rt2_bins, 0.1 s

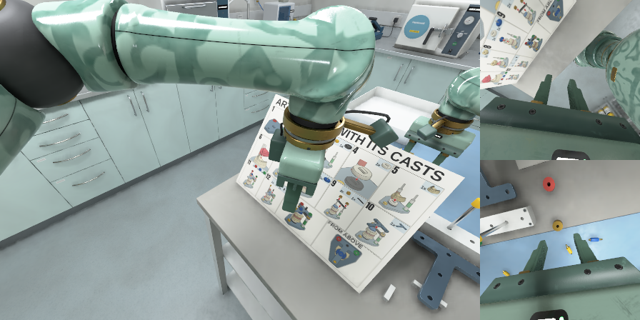R 545 -477 130, 0 0 -100, 76 65 0, 52. L 354 -87 240, 0 0 -100, -93 36 0, 32. Base. Head 0 42. Camera 139 0 513, 74 0 -67, 0 -100 0

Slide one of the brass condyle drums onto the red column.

0 127 127 118 128 128 128 134 128 128 128 128 128 128 181 128 128 128 128 128
